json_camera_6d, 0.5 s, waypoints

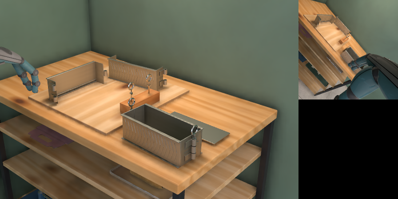R -267 -9 824, 1 90 43, 62 -34 71, 81, tips 13 -10 103, 18 89 104, 3 90 105. Base. Camera 600, 0 -90 -43
{"arm": {"position": [-0.267, -0.009, 0.824], "rotation": [-0.786, -0.261, 0.560, 0.618, -0.342, 0.708], "gripper": 0.081, "thumb": [0.013, -0.010, 0.103], "index": [0.018, 0.089, 0.104], "middle": [0.003, 0.090, 0.105]}, "base": [0.000, 0.000, 0.000]}

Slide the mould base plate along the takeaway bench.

{"arm": {"position": [-0.265, -0.009, 0.826], "rotation": [-0.787, -0.261, 0.559, 0.617, -0.341, 0.709], "gripper": 0.081, "thumb": [0.013, -0.010, 0.103], "index": [0.018, 0.089, 0.104], "middle": [0.003, 0.090, 0.105]}, "base": [0.087, -0.055, -0.021]}
